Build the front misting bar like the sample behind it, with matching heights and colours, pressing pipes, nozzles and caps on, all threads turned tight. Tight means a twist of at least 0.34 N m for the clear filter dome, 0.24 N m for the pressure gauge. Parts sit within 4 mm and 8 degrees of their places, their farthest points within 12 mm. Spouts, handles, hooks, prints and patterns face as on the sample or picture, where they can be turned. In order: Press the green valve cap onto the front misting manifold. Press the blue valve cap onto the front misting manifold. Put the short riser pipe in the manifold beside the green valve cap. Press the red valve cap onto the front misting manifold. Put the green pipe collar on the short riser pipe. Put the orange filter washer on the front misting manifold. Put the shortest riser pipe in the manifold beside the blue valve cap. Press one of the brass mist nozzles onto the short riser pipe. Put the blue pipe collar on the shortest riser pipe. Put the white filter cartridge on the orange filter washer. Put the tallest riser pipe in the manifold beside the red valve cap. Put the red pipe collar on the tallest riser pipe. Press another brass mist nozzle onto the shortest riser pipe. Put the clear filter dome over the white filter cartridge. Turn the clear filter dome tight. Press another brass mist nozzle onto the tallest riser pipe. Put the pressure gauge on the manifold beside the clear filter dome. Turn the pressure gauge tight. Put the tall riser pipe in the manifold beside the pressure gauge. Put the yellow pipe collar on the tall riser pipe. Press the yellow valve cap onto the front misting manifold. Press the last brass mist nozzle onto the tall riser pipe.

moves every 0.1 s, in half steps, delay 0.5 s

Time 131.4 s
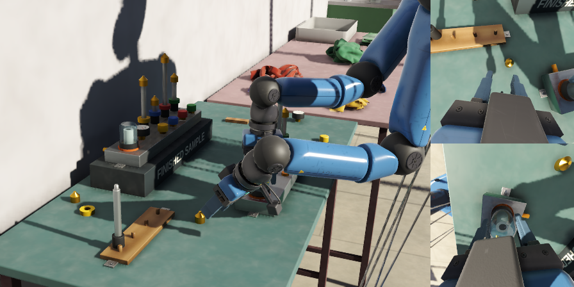C520 R534641579501600500401501487054e602584620 L504644544451577541565500576042e608607547

R500500500500392500500
R500500500500398500500
R501500501500436500500
hold
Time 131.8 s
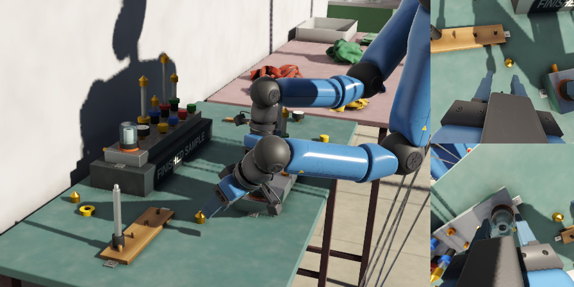C520 R534642579500600500443500418054e603584620 L504644545451577541565500576042e608607547

R500500500500498500500
R500498500500500500486
R500498500
hold
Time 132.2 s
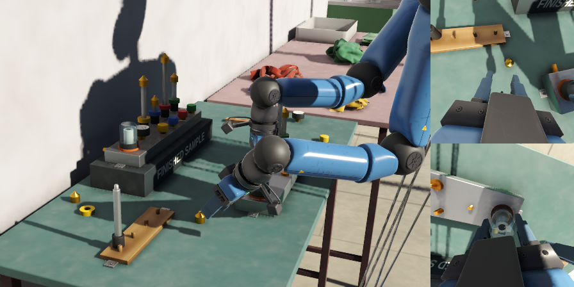C520 R534642579500600500520500402054e603584620 L504644545451577541565500576042e608607547

hold
hold
hold
R500500500500500500494
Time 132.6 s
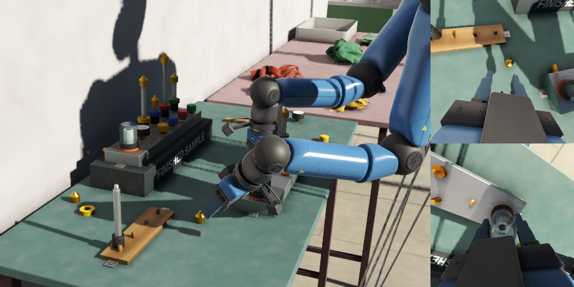C520 R534641579500600500529500404054e603584620 L504644545451577541565500576042e608607547

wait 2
R500500500500538500500
R500500500500574500500
R500500500500586500500
R500500500500588500500
R500500500500588500500
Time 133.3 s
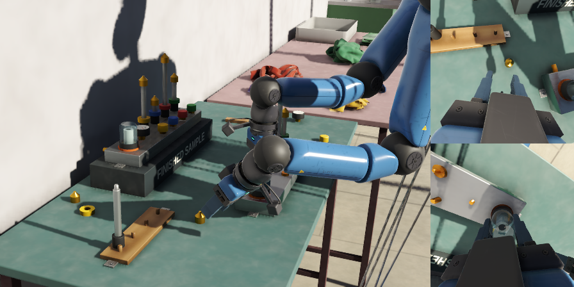C520 R534641579500600500529500404046e603584620 L504644545451577541565500576042e608607547

R500500500500586500500
R500500500500586500500
R500500500500584500500
R500500500500572500500
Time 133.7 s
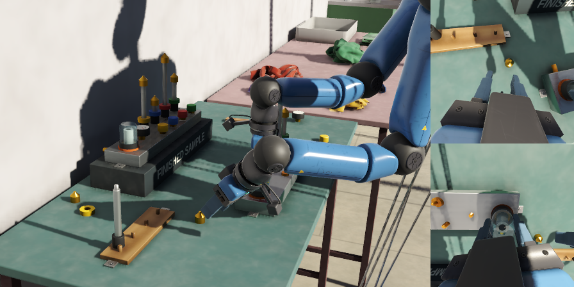C520 R534641579500600500477500403046e603584620 L504644545451577541565500576042e608607547

R500500500500556500500
R500500500500550500500
R500500500500548500500
R500500500500548500500
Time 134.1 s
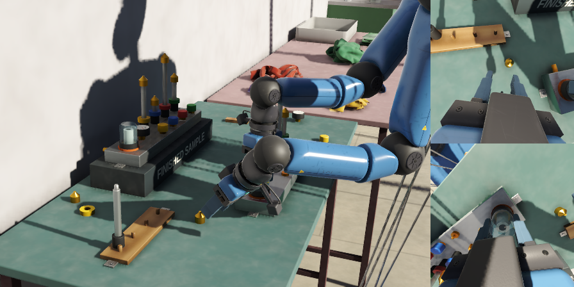C520 R534641579500600500422500437046e603584620 L504644545451577541565500576042e608607547

R500500500500548500500
R500500500500548500500
R500500500500548500500
R500500500500548500500
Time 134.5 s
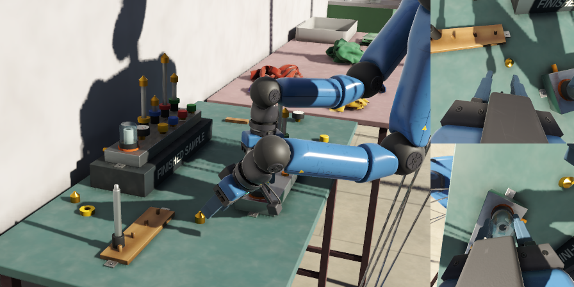C520 R534642579500600500403500477046e603584620 L504644545451577541565500576042e608607547

R500500500500548500500
R500500500500548500500
R500500500500548500500
R500500500500548500500
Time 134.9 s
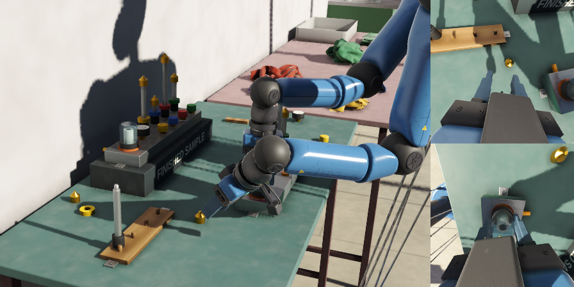C520 R534642579500600500401500514046e603584620 L504644545451577541565500576042e608607547

R500500500500548500500
R500500500500548500500
R500500500500550500500
R500500500500548500500
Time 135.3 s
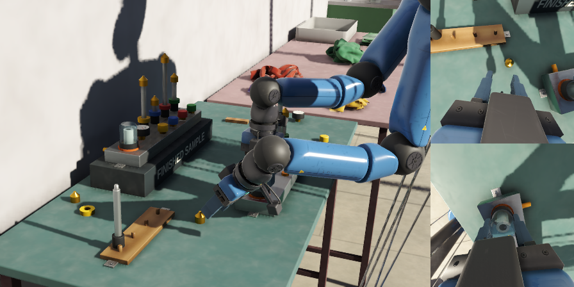C520 R534642579500600500413500548046e603584620 L504644545451577541565500576042e608607547

R500500500500548500500
R500500500500548500500
R500500500500548500500
R500500500500548500500
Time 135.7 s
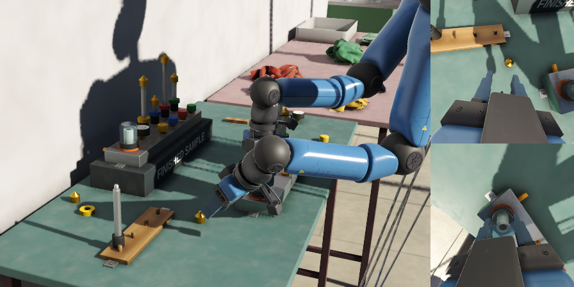C520 R534642579500600500436500577046e603584620 L504644545451577541565500576042e608607547

R500500500500548500500
R500500500500548500500
R500500500500548500500
R500500500500548500500
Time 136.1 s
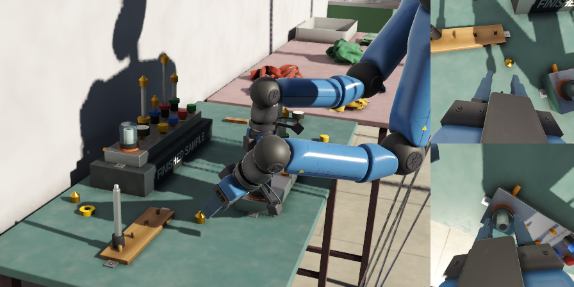C520 R534642579500600500469500595046e603584620 L504644545451577541565500576042e608607547

R500500500500548500500
R500500500500548500500
R500500500500548500500
R500500500500550500500
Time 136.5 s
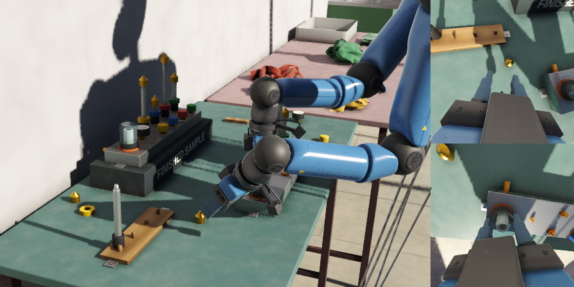C520 R534642579500600500505500600046e603584620 L504644545451577541565500576042e608607547

R500500500500548500500
R500500500500536500500
R500500500500486500500
hold
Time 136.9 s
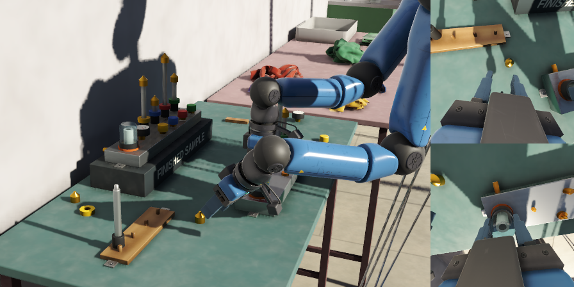C520 R534642579500600500541500591046e603584620 L504644545451577541565500576042e608607547

hold
hold
hold
R500500500500504500500
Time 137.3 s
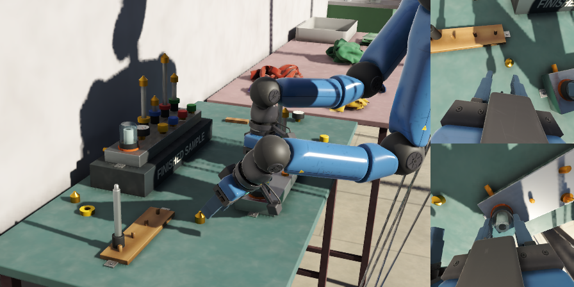C520 R534642579500600500559500581046e603584620 L504644545451577541565500576042e608607547

R500500500500516500500
R500500500500526500500
R500500500500528500500
R500500500500522500500
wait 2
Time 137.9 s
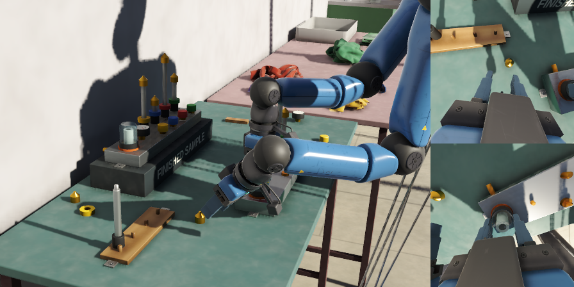C520 R534642579500600500557500582046e603584620 L504644545451577541565500576042e608607547

R500500500500514500490
R500500500500518500500
hold
hold
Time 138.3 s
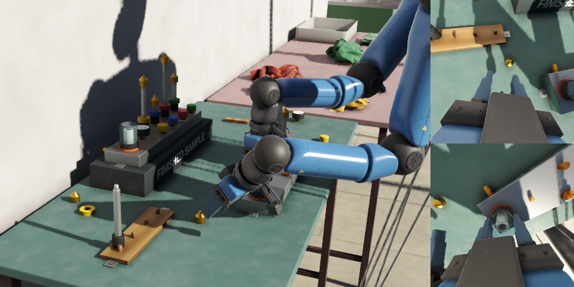C520 R534642579500600500566500575046e603584620 L504644545451577541565500576042e608607547

R500500500500512500500
hold
hold
hold
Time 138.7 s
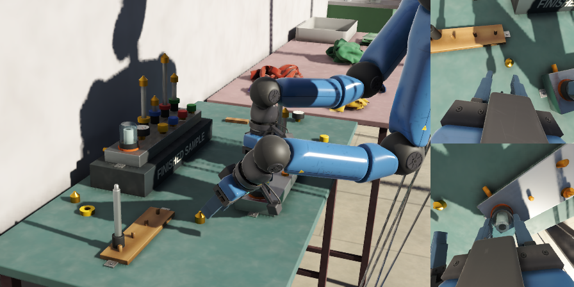C520 R534642579500600500569500573046e603584620 L504644545451577541565500576042e608607547

hold
R500500500500514500500
R500500500500518500500
R500500500500518500500
hold
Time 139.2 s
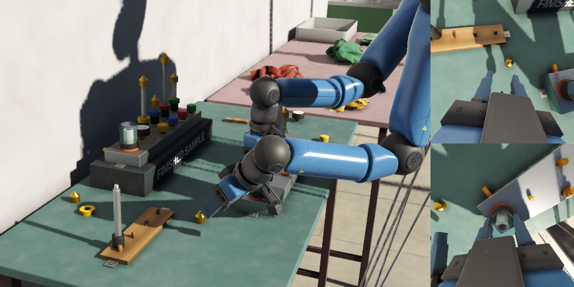C520 R534642579500600500570500572046e602584620 L504644545451577541565500576042e608607547

hold
R500498500500512500511
hold
hold
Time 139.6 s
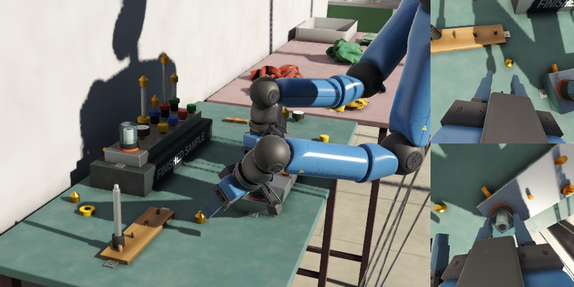C520 R534642579501600500572500570046e602583620 L504644545451577541565500576042e608607547

hold
hold
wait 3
R500498500
R501486499
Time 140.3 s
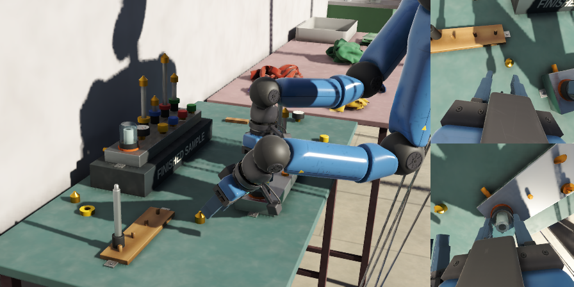C520 R534642579501600500573500569046e602584620 L504644545451577541565500576042e608607547

R504472496 L499500501
R507462493500498500500 L494498513
R505458494501496501500 L485498529500502500500
R499450510501494501500 L471504547500506500500
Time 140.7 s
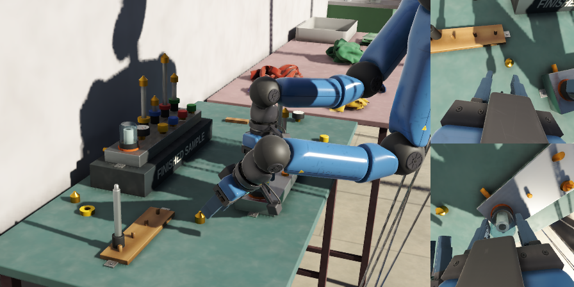C520 R534642579501600500575500566057e602583620 L504644545451577542565500576042e608607547

R490446532500490500500 L462510560500510500500
R478454563500484500500 L466514553500508500500
R468468589501480501500 L476512532500504500500
R466482601501480501500 L489506515
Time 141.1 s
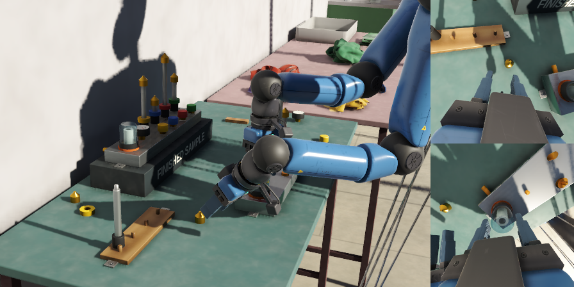C520 R535636578501600500575500566057e603583619 L504644546451577542565500576042e608607547

R469492604501480501500
R472498606503480500500
R473502605503480500500 L501500499
R476506605501482501500
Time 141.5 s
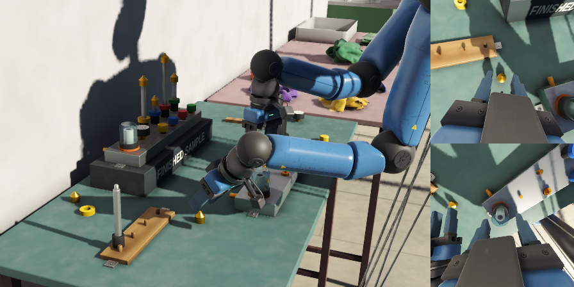C520 R532625585499600500570500572057e601584622 L497646557454577544569500572042e602606547

R479508607500482500505
R485510610500482500500
R489510608500482500500
R494510608500480500500
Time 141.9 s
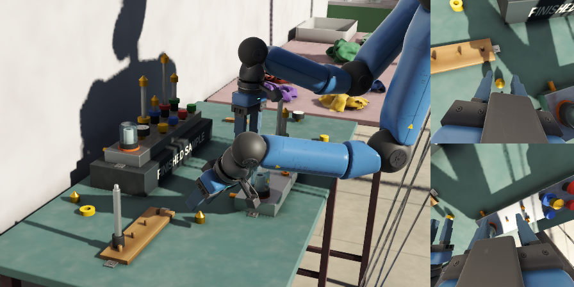C520 R526623608499600501558500582057e599585632 L495647559454577544570500572042e601606547

R500512608501480499500
R503514607501480499500
R507514606500480500500
R513512608500482500500
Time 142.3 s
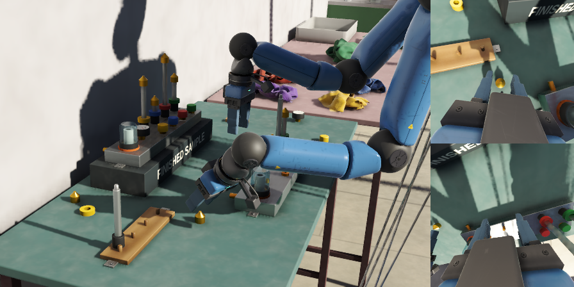C520 R521625632498600500546500589057e598587643 L495647559454577544570500572042e601606547

R517512607501482499500
R521514605501480499500
R527514605501480499500
R531514603501480499500
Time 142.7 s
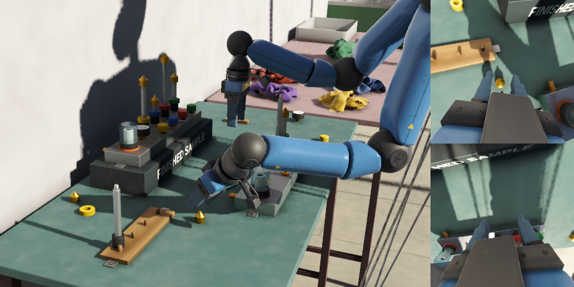C520 R521628656499600500531500595062e599588653 L495647559454577544570500572042e601606547

R534514603501480499500
R539514600501480499500
R546514598501480499500
R552514595500480500500
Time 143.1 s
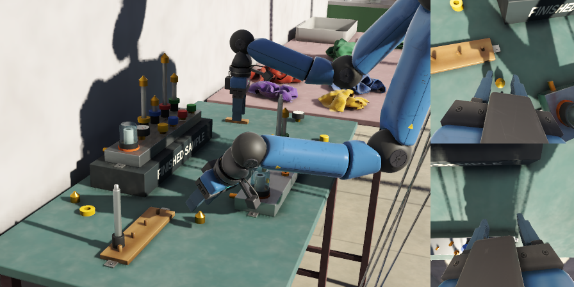C520 R524631680500600500517500599062e601588663 L495647559454577544570500572042e601606547

R556514593500480500500
R560514589501480499500
R567514584501480499500
R572514581501482501500
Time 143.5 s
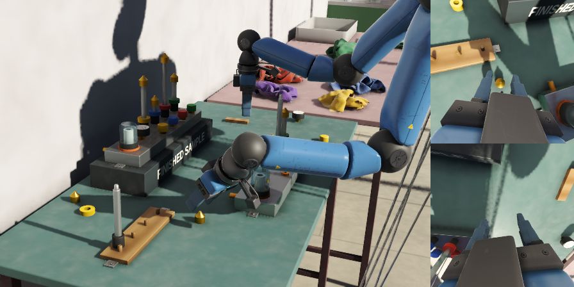C520 R532634703501600500501500600062e604589672 L495647559454577544570500572042e601606547

R575514578501482501500
R578516575500482500500
R578516575500482500500
R576520574501482501500
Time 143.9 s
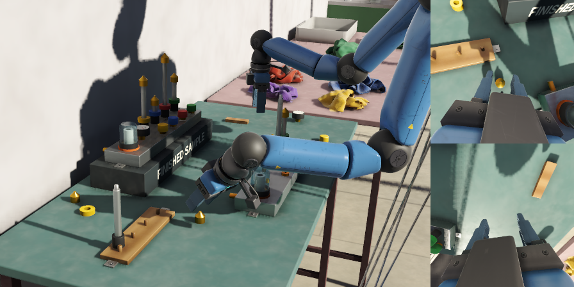C520 R545637723501600500486500599062e610590680 L495647559454577544570500572042e601606547

R569524570501484501500
R550522555500490500500
R529514540500494500500
R512508519
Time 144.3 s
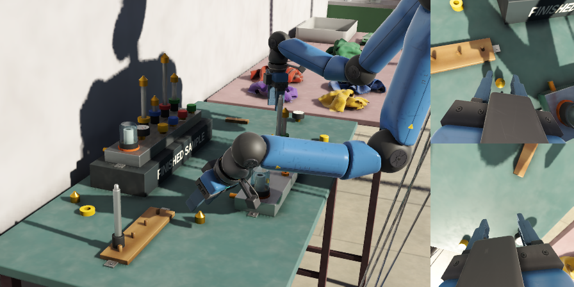C520 R561641741501600500472500596062e618592686 L495647559454577544570500572042e601606547

hold
hold
hold
hold
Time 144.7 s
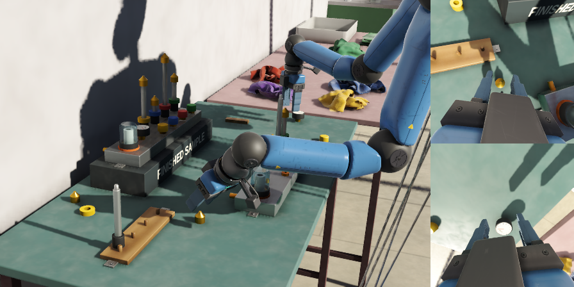C520 R576646756500600500461500592062e624591692 L495647559454577544570500572042e601606547

hold
hold
hold
hold
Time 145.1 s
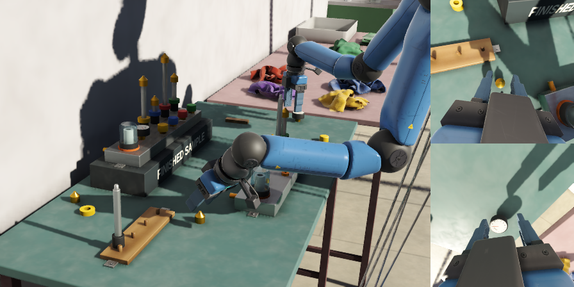C520 R578647758500600500460500592062e625591693 L495647559454577544570500572042e601606547

R501498499500504500500 L500508500
R501498499500506500500 L500518500
R500500500500504500500 L500528500
L501534501
L500530500
L501520499
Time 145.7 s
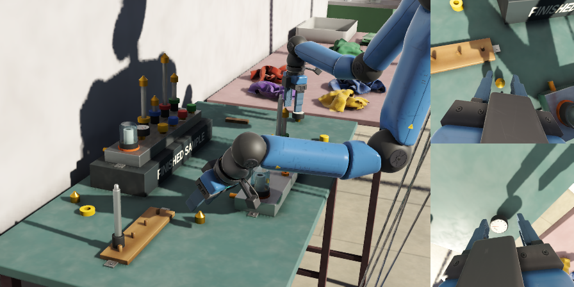C520 R578647758500600500460500592062e625591693 L495647559454577544570500572042e601606547

L501510499
hold
hold
L500498500500500500460
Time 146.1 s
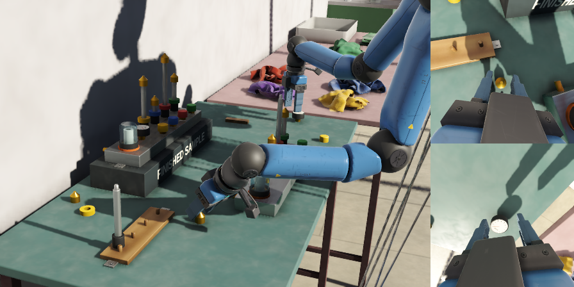C520 R578647758500600500463500593062e625591693 L495654559454577545570500572042e601606547

L500500500500500500460
L500500500500500500460
hold
hold
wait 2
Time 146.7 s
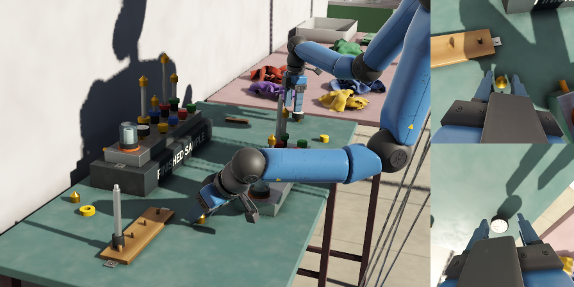C520 R578647758500600500463500593062e625591693 L495656559454577544570500572042e601606547

L500498500500500500465
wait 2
R503498500
R513494498 L504492504500502500500
R522492496 L509480514500506500500
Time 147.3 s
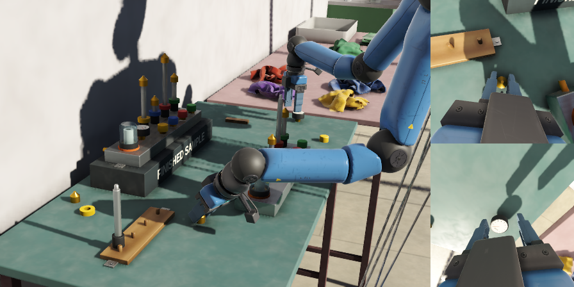C520 R578647758500600500463500593062e625591693 L495656559454577544570500572024e601606547

R525500496 L523464537500512500500
R524508497 L536452559500518500500
R515508498 L545444573501522501500
L547440577501524501500
L547442580501524499500
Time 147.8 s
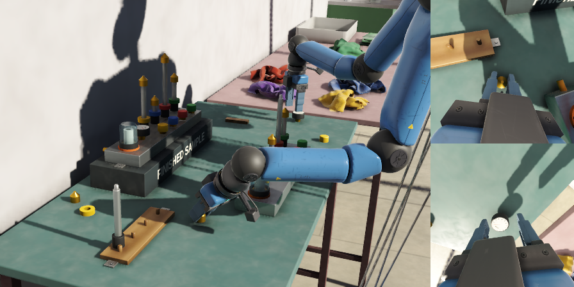C520 R579646758500600500463500593062e625591693 L496654560455577545570500571024e601606547

L545442581501524499500
L547442583501526499500
L547444583501524499500
L547442583503524500500
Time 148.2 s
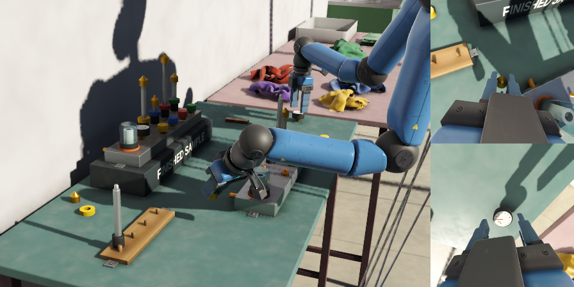C520 R583647757500600500463500593062e628594691 L504643573461577551579501561024e606606549

L547444583501524501500
L547444583500522500500
L547444583501520499500
L544444583501520499500
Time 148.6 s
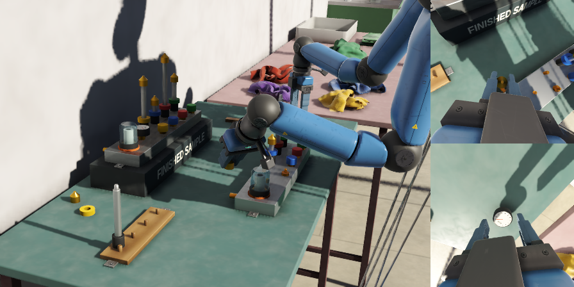C520 R583647757500600500463500593062e628594691 L515631590471577557589500545024e608607551

L545444581501518499500
L547444583501516499500
L548446581500516500500
L548450581500514500500
